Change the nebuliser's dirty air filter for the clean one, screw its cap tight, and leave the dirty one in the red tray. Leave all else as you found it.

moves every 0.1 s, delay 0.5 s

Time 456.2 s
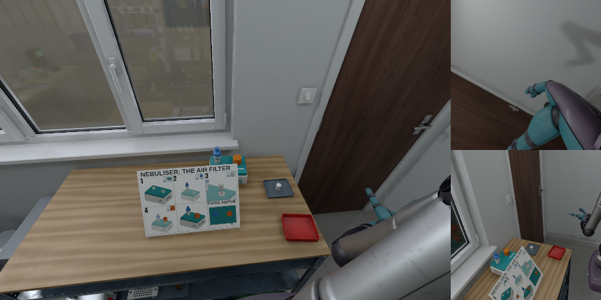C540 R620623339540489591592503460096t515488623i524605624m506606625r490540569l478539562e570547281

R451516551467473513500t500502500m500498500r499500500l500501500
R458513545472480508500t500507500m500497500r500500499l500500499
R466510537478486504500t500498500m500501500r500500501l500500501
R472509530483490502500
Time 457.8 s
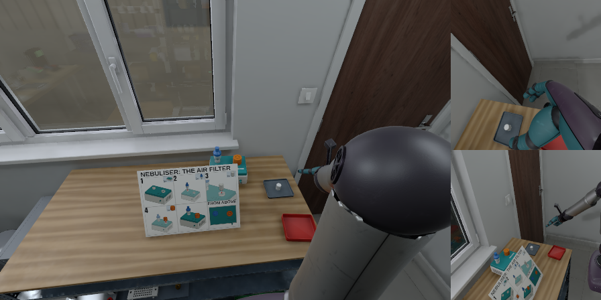C540 R580638380474565572596527510078t515500625i524593626m506594625r490540566l478539559e535538284

R465509535485496495500
R459511543482496493500
R452513550479495491500
R446515555478494490500
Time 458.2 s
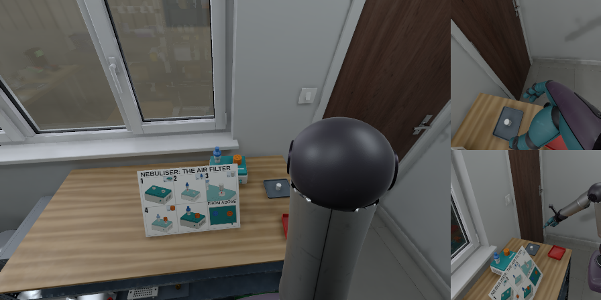C540 R575640385473570566596527510078t515500625i524593626m506594625r490540566l478539559e526539291

R444515557478494489500
R444515556479494489500
R444514556480492489500
R445513555482491490500
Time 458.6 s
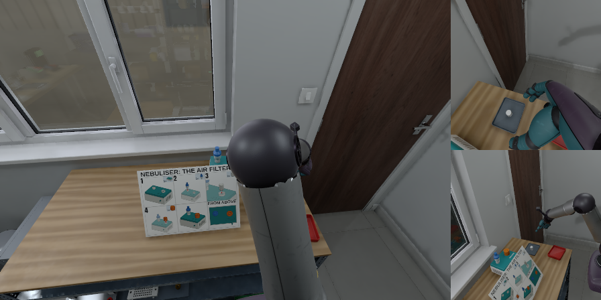C540 R563644398475583549597523510078t515500625i524593626m506594625r490540566l478539559e509547304

R446511554484489490500
R447507553488485490500
R448503551492481491500
R452501546496478493500
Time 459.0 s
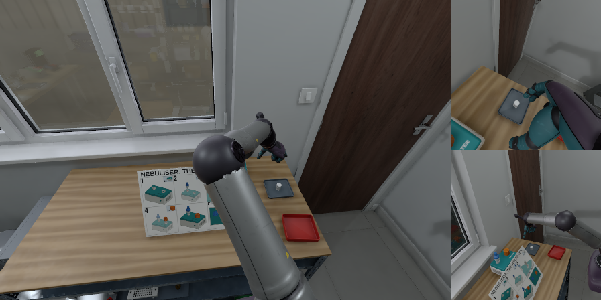C540 R545650417484596524598514512078t515500625i524593626m506594625r490540566l478539559e493565320

R459502539499478495500
R472507527500482497500
R484512515501487499500
R494511505501493500500
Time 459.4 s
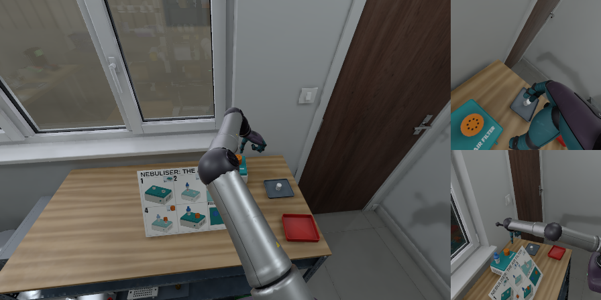C540 R529653433493600505598506521078t515500625i524593626m506594625r490540566l478539559e493586334

hold
R500502499
hold
hold
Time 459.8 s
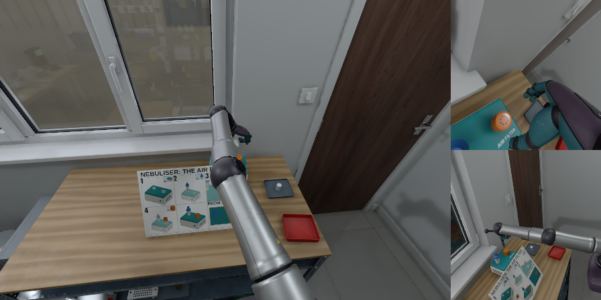C540 R515655447500600500590500544078t515500625i524593626m506594625r490540566l478539559e499601343

hold
hold
hold
R503498497
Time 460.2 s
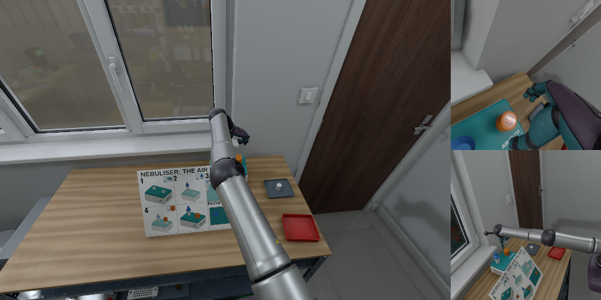C540 R513658449500600500587500550078t515500625i524593626m506594625r490540566l478539559e498602343

hold
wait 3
R505511498t500503500i500496500m500495500
R509525498
R511541498i500496500m500495500
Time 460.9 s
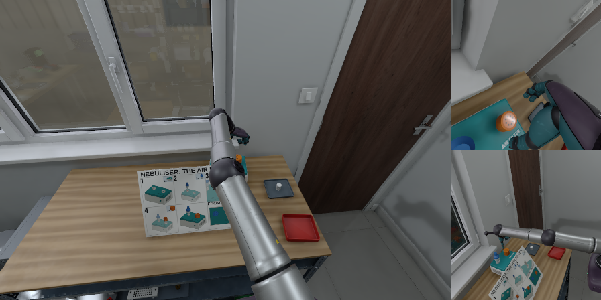C540 R513658448500600500587500549078t515500625i524593626m506594625r490540566l478539559e498602343

R510549499t500503500i500496500m500495500
R507548499t500503500i500496500m500495500
R504540499500499500500t500503500i500496500m500495500
R503528499t500503500i500496500m500495500
R502519498t500503500i500495500m500495500
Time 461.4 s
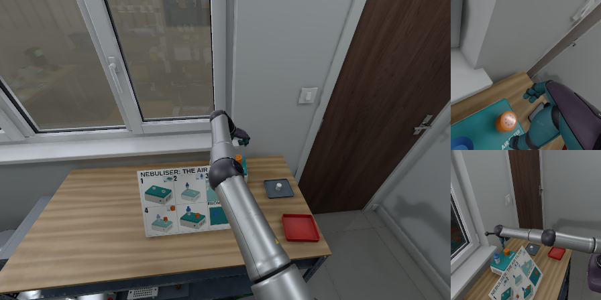C540 R514661448500600500587500549073t515502625i524590626m506590625r490540566l478539559e497602343

Rt500503500i500495500m500495500
R501504498t500503500i500495500m500495500
Rt500503500i500495500m500495500
Rt500504500i500495500m500495500
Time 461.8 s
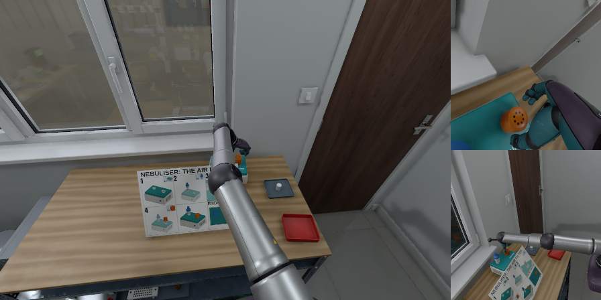C540 R517677448500600500587500550064t515506625i524586626m506584625r490540566l478539559e497609344

Rt500504500i500495500m500495500
Rt500504500i500494500m500495500
Rt500505500i500494500m500495500
Rt500499500i500494500m500495500
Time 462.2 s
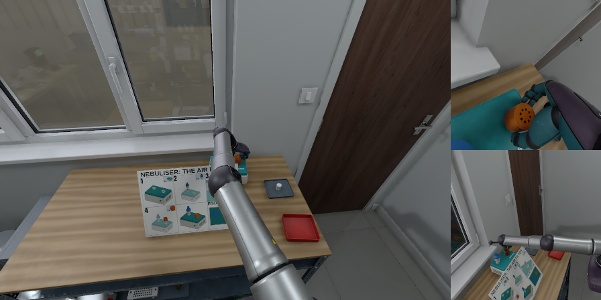C540 R517682448500600500587500550056t515508625i524580626m506579625r490540566l478539559e497611345

Rt500499500i500499500m500495500
Rm501495500
Rt500507499i500496499m500498499
Rt501518497i499491498m500495497r500500498l501500498
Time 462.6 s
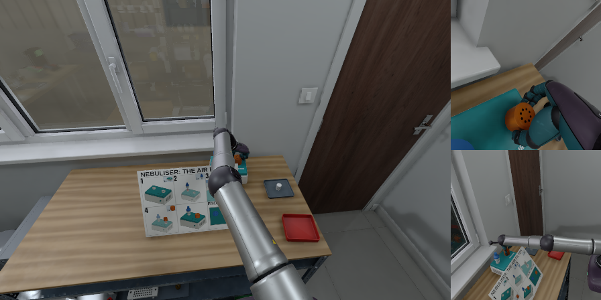C540 R517682448500600500587500550046t515512625i524573626m506572625r490540566l478539559e497611345

Rt501519497i499491498m500494497r500500497
Rt501520497i499490498m500492497l501501497
R501498500500492500500t501521497i499489497m500491497r500500497
R501498501500477500500r500500497l501501498
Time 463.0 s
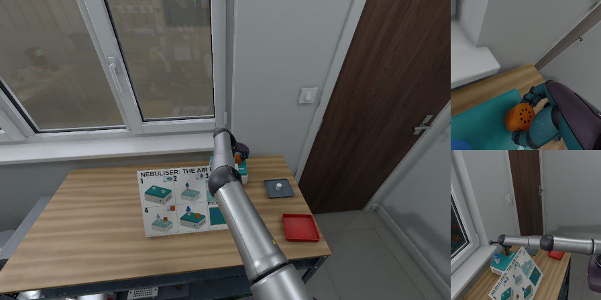C540 R517682448500600500587500550043t515511625i524571626m506567626r490540566l478539559e497611345

R501498501500463500500t501523496i498488497m499491497r500500497l500500498
R500498501500456500500t500526495i498487497m499491496r500500497l500500498
R500499501500453500500t500529494i498486497m500489496r500500497l500500498
R500499501500453500500t500530493i499485496l500501498
R499500501500452501500r500501497l500501498
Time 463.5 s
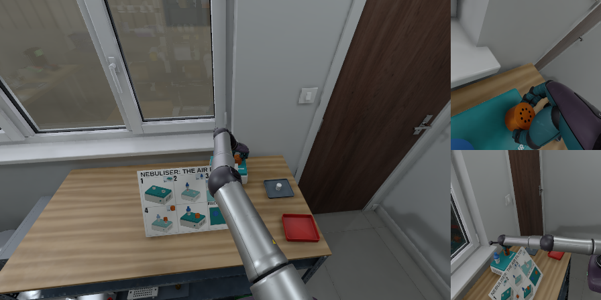C540 R517682448500600500586500551039t515514624i524569625m506567625r490540563l479540556e496611344

R499500500500452501500l500501498
R498500500500452501500
R498499499500453500500
R498499499500453501500m499487495r499502499l500501499
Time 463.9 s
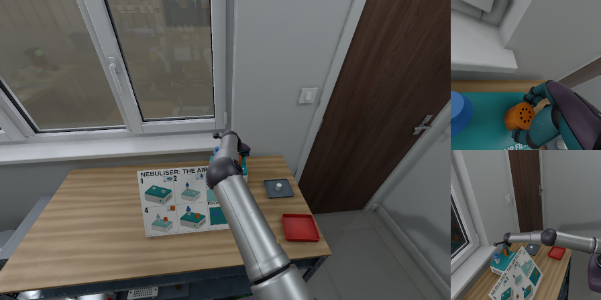C540 R517682449500600499554501584039t517514624i523569626m506566625r490540560l479540554e498598342

R498499499500453501500e559529511
R498499499500452501500
R498499499500452501500
R499499498500460501500t505529494r500501500
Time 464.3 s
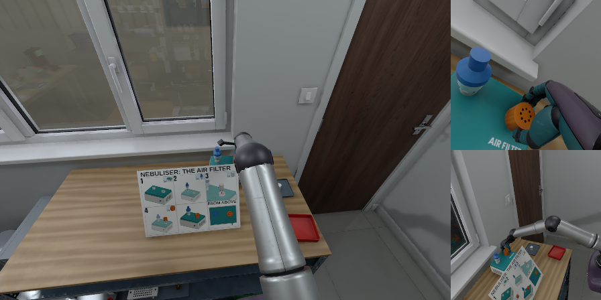C540 R516682450500600499502501600038t515515624i524569626m507567625r490541557l478541551e518588344

R500499498500476501500
hold
hold
hold
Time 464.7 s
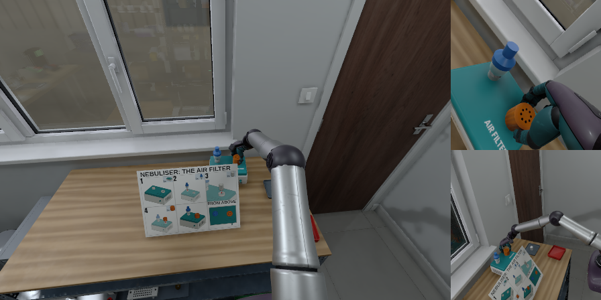C540 R515682450501600499456501590038t514515624i524569626m506567625r490542556l478542551e539595347

hold
R501499496t501515498i499492498m500494498
R501498495t500499500i500499500m500499500
R502498493t500498500i500502500m500502500
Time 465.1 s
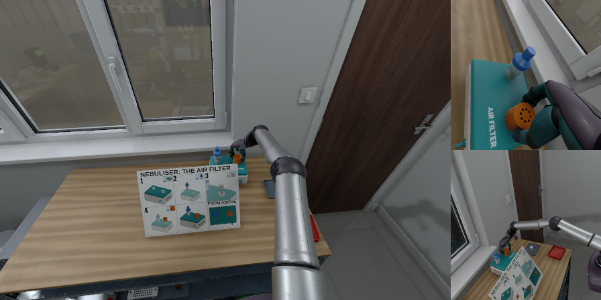C540 R514682450500600500423500564039t515514624i524569625m506567625r490543556l478542551e543607349

R502498493500503500500t501495500i500503500m500503500
R502498494500520500500t501491499i500512499m500513499r500499502l500499501
R501499496500538499500t500496500i499512499m500513499r500500504l501497503
R501499497500553499500t500501500m500513499r500499504l501497504
R500500498500559499500i499502500m500504500r500497504l501498506
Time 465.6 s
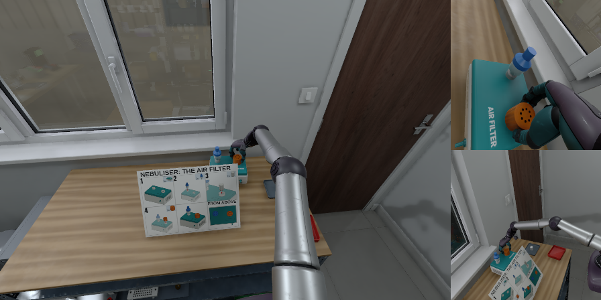C540 R515682449500600500423500563040t514514624i524570626m506568625r490543556l478542551e543606349

R502500499501560500500m500499500r500498504
R502498500501560499500m500497500r500498504
R502496500502560499500t500501500i500499500r500500502l500500502
R500494501502560499500r500500502l500500502
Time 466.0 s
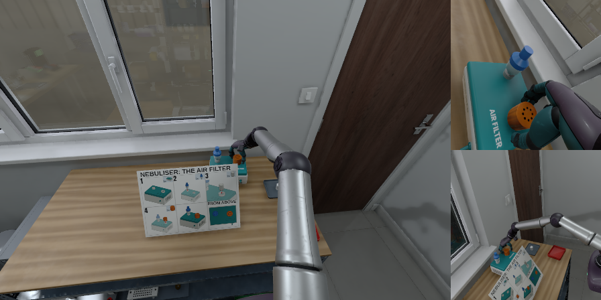C540 R515681448500600499436501576058t515507624i524581625m506580625r490542558l478541552e543598347

R499494501502561498500r500500502
R499495501501559498500r500500502
R499497500501543498500
R499499499501524498500
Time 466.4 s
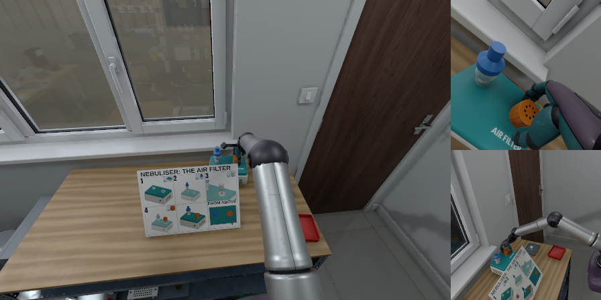C540 R515683448499600498498502600058t515511624i523583625m506584625r490540563l479539557e520587344

hold
hold
hold
hold
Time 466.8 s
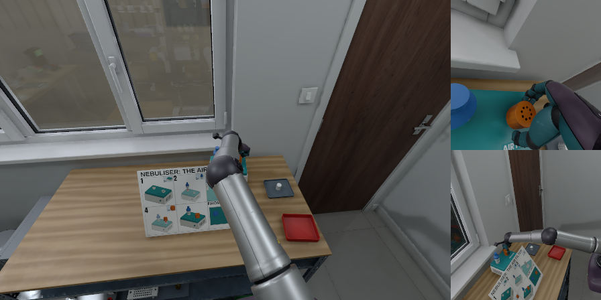C540 R516681448499600499563501578057t515511624i523583625m506583625r490540566l478539559e495600341

hold
hold
hold
R501499500
